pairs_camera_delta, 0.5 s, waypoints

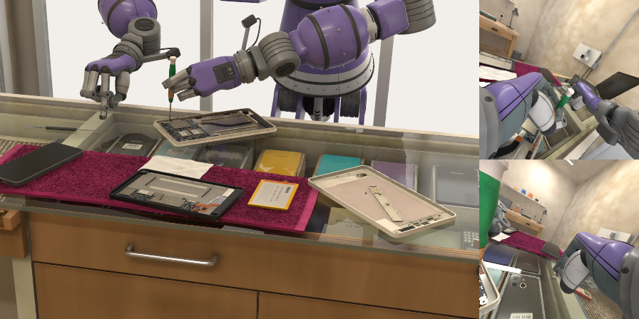R -262 -88 1478, -16 97 -19, -45 -24 -86, 0, tips 21 44 80, 18 46 124, 6 43 74, -10 40 66. L -138 -145 1506, -82 22 52, 47 -26 85, 2, tips 18 -34 106, 18 -58 108, 6 -44 65, -10 -42 58. Camera 538, 2 -92 -39

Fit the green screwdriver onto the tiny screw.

R: position x=+0 y=+0 z=+0 thumb thumb_x=+0 thumb_y=+0 thumb_z=+1 index index_x=+0 index_y=+1 index_z=+1 middle middle_x=+0 middle_y=+0 middle_z=+0 ring ring_x=+0 ring_y=+0 ring_z=+0 | L: position x=+0 y=-1 z=-1 grip=-2 thumb thumb_x=+0 thumb_y=-3 thumb_z=-2 index index_x=+1 index_y=+4 index_z=-2 middle middle_x=+0 middle_y=+0 middle_z=-1 ring ring_x=+0 ring_y=+0 ring_z=+0
